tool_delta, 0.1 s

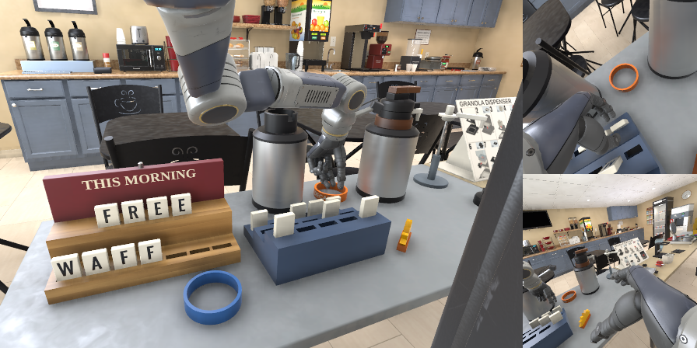R 476 124 370, -53 58 62, 58 -28 77, 96, tips 15 -12 123, 21 106 124, 4 106 125, -13 107 122, -28 104 102. L 195 313 699, 20 94 -26, 33 -32 -89, 30, tips 15 -24 124, 24 -69 126, 6 -69 125, -10 -41 66, -21 -39 60. Base. Camera 1173, 1 39 92, 100 -2 0

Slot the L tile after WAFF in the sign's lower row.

R500500500500500500500 L499496513501501496499t500500500i500501500m500501500r500500500l500500500 B500500500
